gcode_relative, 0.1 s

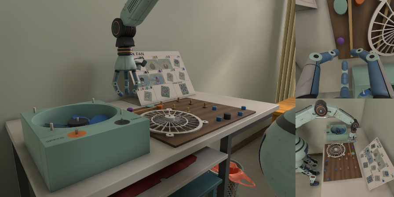R 626 24 98, -2 0 -100, -81 59 1, 34, tips 0 -25 147, 22 12 147, -21 12 146. Base. Camera -65 481 255, 75 -62 -22, -64 -77 -2

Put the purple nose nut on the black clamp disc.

G91 G1 X5.1 Y-9.2 Z-9.7 A0.1 B0.3 C2.6 S34.2
